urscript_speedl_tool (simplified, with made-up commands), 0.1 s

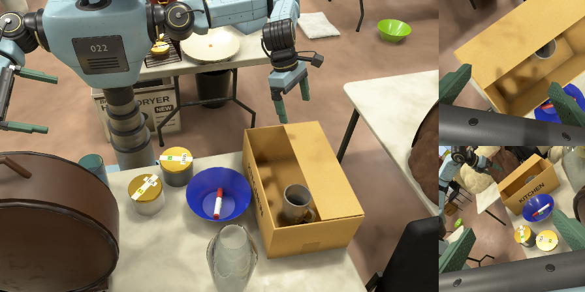R -375 514 592, 91 39 14, -2 39 -92, 110. L 210 657 743, 30 92 -24, -63 0 -78, 110. Camera 967, 0 74 67, 100 0 0

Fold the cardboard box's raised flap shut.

halt
